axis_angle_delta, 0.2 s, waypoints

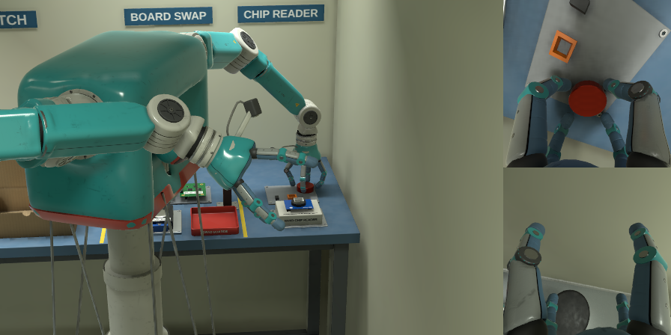R 425 -330 475, 84 22 -50, 6 -94 -32, 126, tips 0 -73 123, 72 0 123, 0 72 123, -72 0 123. L 224 715 26, 0 0 -100, -100 -7 0, 57, tips 0 36 123, 35 0 123, 0 -35 123, -36 0 123. Base. Camera 704 -1465 993, -26 89 -38, 96 28 -1

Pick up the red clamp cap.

right position: 0.0 0.0 0.0; middle: 0.0 0.0 0.0
left position: -0.1 0.0 -0.7; rotation: 0.99 -0.02 -0.13 0.1; gripper: 5.8; thumb: 0.0 0.0 0.0; index: 0.0 0.0 -0.1; middle: 0.0 0.0 0.0; ring: 0.0 0.0 -0.1
base: 0.0 0.0 0.0
